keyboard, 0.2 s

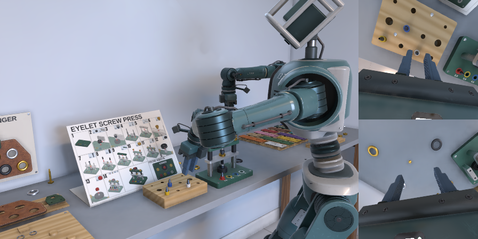R 231 345 1531, 1 100 0, 10 0 -99, 67. L 21 436 1103, -24 95 23, 66 -1 75, 27. Base. Camera 540, -1 22 98, 100 3 0

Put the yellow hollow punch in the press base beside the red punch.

L> a34 f3 s25 q3
